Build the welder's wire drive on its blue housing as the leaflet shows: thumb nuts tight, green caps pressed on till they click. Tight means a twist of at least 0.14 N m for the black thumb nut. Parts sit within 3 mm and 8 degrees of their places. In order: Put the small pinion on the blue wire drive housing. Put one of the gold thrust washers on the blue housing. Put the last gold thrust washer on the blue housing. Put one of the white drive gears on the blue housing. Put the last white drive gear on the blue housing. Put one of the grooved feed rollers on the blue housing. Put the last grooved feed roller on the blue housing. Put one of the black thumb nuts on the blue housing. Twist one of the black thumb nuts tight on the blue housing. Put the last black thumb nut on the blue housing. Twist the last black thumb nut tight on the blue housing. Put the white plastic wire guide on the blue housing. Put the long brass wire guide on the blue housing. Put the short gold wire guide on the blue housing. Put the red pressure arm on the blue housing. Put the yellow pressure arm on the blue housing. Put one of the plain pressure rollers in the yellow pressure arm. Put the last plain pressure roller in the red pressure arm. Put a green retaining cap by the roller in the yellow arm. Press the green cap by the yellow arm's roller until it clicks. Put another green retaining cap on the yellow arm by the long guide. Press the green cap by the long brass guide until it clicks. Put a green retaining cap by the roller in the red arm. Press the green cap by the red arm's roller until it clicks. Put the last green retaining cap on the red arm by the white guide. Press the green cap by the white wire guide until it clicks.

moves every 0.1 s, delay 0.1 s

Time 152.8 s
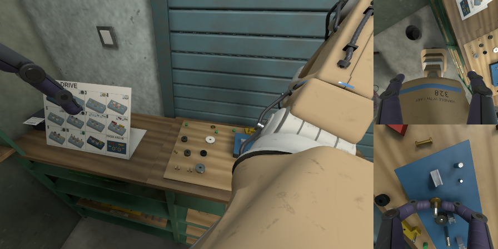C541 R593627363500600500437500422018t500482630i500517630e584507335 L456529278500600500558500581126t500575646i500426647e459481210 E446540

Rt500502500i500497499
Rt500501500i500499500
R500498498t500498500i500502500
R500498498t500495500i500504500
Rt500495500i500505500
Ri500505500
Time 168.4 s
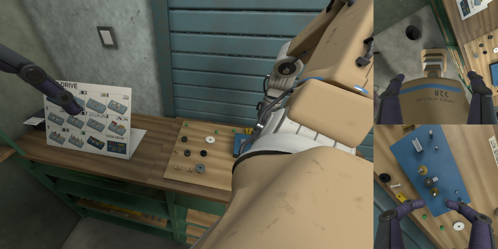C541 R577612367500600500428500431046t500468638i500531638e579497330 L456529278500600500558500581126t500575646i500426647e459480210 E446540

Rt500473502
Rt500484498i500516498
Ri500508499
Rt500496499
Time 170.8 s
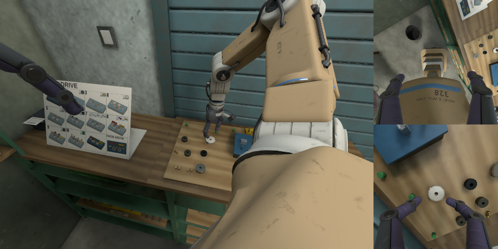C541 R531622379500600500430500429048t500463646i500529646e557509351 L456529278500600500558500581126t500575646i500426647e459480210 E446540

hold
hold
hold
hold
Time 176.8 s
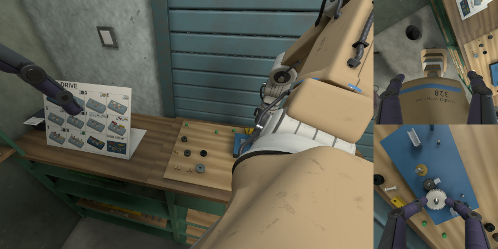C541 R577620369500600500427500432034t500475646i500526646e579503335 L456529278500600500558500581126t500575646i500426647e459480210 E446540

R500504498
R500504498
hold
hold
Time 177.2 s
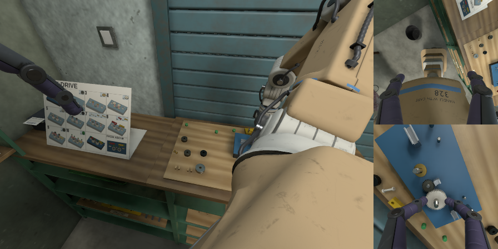C541 R577623368500600500427500432034t500475646i500526646e580504337 L456529278500600500558500581126t500575646i500426647e459481210 E446540

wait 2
Rt500510497
Rt500505499i500492498
R501498499t500499500i500501500
Rt500498500i500502500
Rt500496500i500504500
Rt500494500i500505500
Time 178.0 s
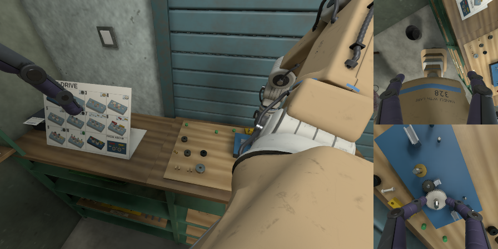C541 R577623369500600500427500432037t500474646i500528646e580504337 L456529278500600500558500581126t500575646i500426647e459481210 E446540

hold
Rt500497500i500502500
hold
R500498499
R500496499
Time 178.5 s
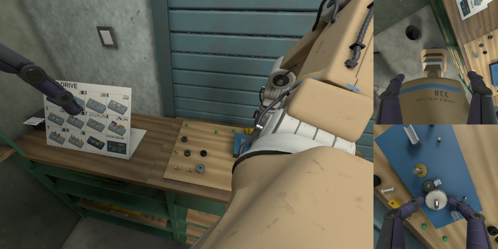C541 R577623369500600500427500432047t500468646i500532646e580504337 L456529278500600500558500581126t500575646i500426647e459480210 E446540

R500490499
R500482498
R500476498
R500474498
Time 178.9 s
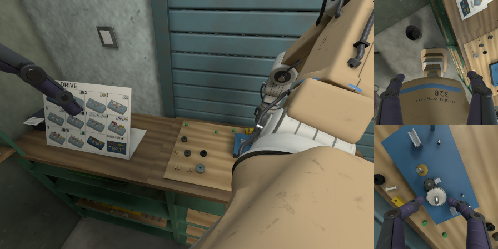C541 R577618368500600500427500432047t500468646i500532646e579502335 L456529278500600500558500581126t500575646i500426647e459480210 E446540

R500481498
R500490499
hold
hold
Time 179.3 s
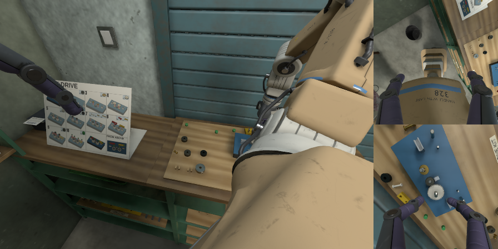C541 R577612369500600500427500432047t500468646i500532646e578497331 L456529278500600500558500581126t500575646i500426647e459481210 E446540

hold
hold
B499499500
B491496499
B478491498
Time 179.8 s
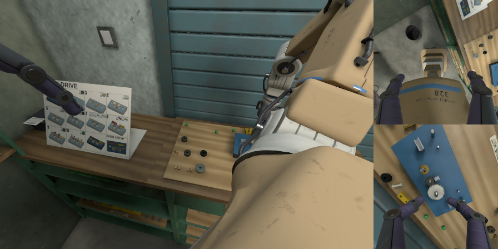C541 R577612369500600500427500432047t500468646i500532646e578497331 L456529278500600500558500581126t500575646i500426647e459480210 E446540

B467486498
B462484498
B465485498
B475489498
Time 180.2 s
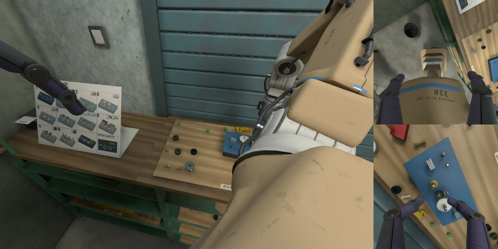C541 R578612368500600500427500432047t500468646i500532646e579497331 L457529278500600500558500581126t500575646i500426647e460480210 E446540

hold
hold
hold
hold
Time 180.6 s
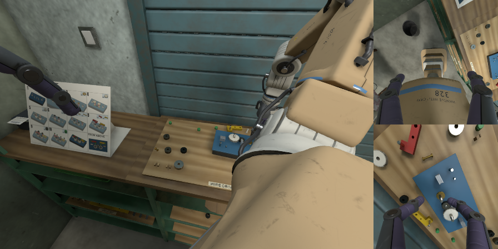C541 R576612369500600500427500432047t500468646i500532646e577497331 L455529278500600500558500581126t500575646i500426647e458480210 E446540

hold
hold
hold
hold
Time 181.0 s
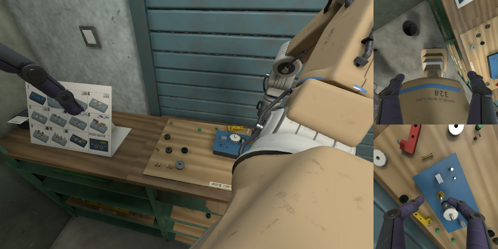C541 R577612369500600500427500432047t500468646i500532646e578497331 L456529278500600500558500581126t500575646i500426647e459481210 E446540

R510497501t500498500i500502500
R523497505 L501499498
R539502509500499500500
R549508512500498500500
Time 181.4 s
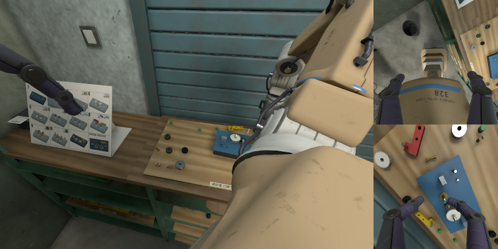C541 R582612370500600500427500432049t500467646i500533646e579498331 L456529278500600500558500581126t500575646i500426647e459481210 E446540

R556511515501498500500
R557512515501498500500
R555512514501498499500
R550511512500498499500
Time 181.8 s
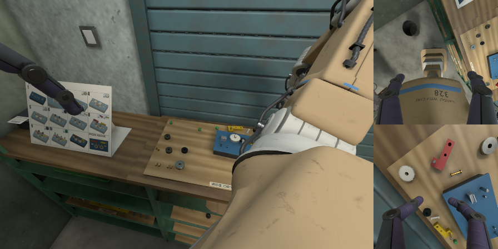C541 R603616376499600500429499430050t500466646i500533646e584507335 L456529278500600500558500581126t500575646i500426647e459481210 E446540

R542508510
R532507508501499499500
R521506505
R511504502
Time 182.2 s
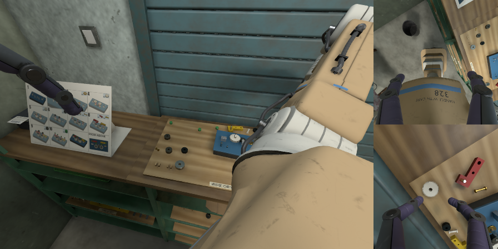C541 R621621381499600499431499428051t500466646i500533646e588519339 L456529278500600500558500581126t500575646i500426647e459480210 E446540

R505501500
hold
hold
hold
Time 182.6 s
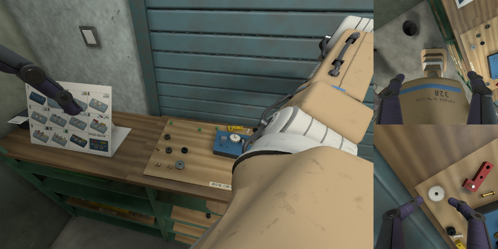C541 R624622382500600500431500428051t500466646i500533646e589523339 L455529278500600500558500581126t500575646i500426647e459480210 E446540

hold
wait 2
R498508498
R497518498
R498521499
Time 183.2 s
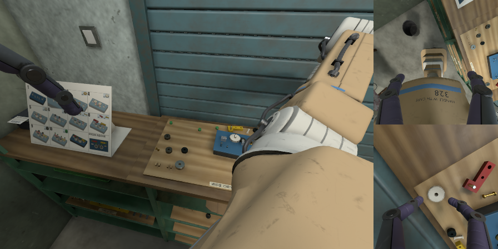C541 R623625382500600500431500428051t500466646i500533646e590523340 L456529278500600500558500581126t500575646i500426647e459480210 E446540

R499516499
R499510498
R500506498t500505500i500495500
R500503498
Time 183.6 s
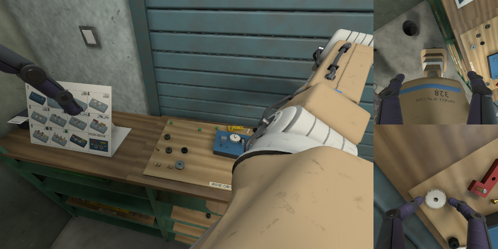C541 R623632382500600500431500428050t500466646i500533646e590528341 L455529278500600500558500581126t500575646i500426647e459480210 E446540

Rt500505500
Rt500505500i500495500
R500499499t500505500
Rt500505500i500495500
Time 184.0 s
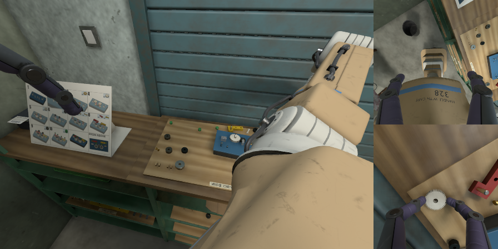C541 R623632382500600500431500428039t500473646i500529646e590529341 L456529278500600500558500581126t500575646i500426647e459480210 E446540

Rt500505500i500495500
Rt500501500i500499500
Rt500504499i500494499
Rt500508497i500487496
Rt500512496i500482495
R499498498
